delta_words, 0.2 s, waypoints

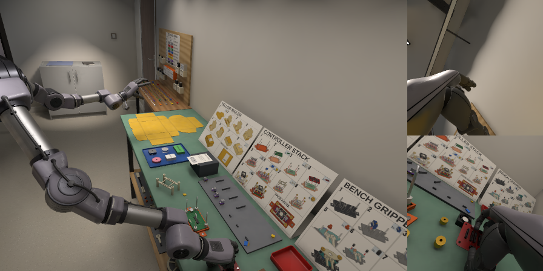R 119 716 524, 26 96 12, 92 -29 26, 23, tips 16 20 108, 23 73 109, 5 44 74, -11 40 67, -27 38 59. L -343 438 1495, 62 23 75, -35 94 0, 96, tips 15 12 123, 26 -105 124, 5 -106 125, -16 -106 122, -40 -102 103. Base. Camera 727, 3 44 90, 100 -7 0

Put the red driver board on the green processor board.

R down 2 tipaway 0 close 5t500504500i500495500r500500500l500500500 L right 0t500500500i500500500m500500500 B500500500
